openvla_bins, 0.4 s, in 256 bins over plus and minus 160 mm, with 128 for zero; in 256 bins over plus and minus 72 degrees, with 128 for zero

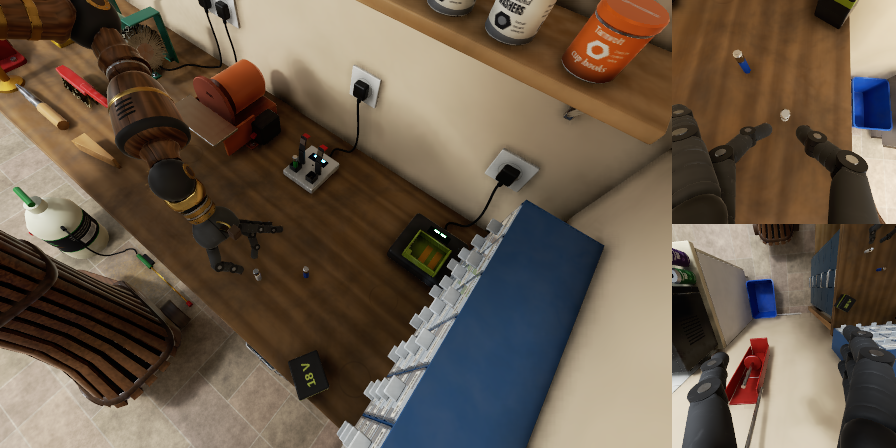R -253 253 46, -7 48 88, 62 -67 41, 126, tips 0 -75 145, 23 74 147, 0 74 147, -23 74 147. L -204 82 715, 39 69 61, -61 69 -39, 27, tips 0 23 145, 23 -101 131, 0 -22 147, -23 -101 131. Camera 751, 7 -48 -88

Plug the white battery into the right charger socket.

128 128 128 128 128 128 255 128 128 128 128 128 128 128 128 128 128 128 128 128 129 127 128 128 129 55 128 128 128 128 128 128 128 128 128 128 128 128
